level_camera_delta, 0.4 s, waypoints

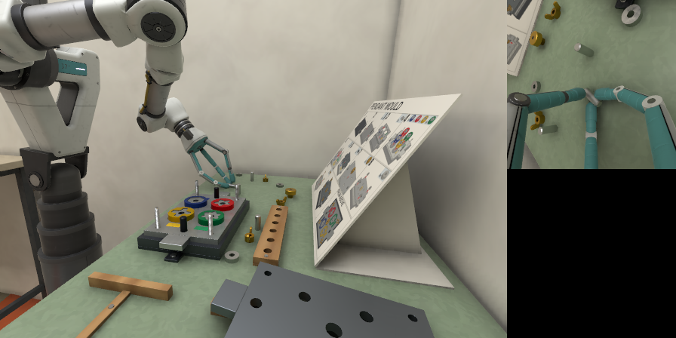R -72 230 738, 66 71 -26, -66 71 26, 13, tips 0 -15 200, 10 5 201, -10 5 201. Base. Camera 1066, 0 24 97, 100 -2 0

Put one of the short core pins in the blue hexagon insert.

R501486500500500500487t500500500i490498497m509499497 B500500500
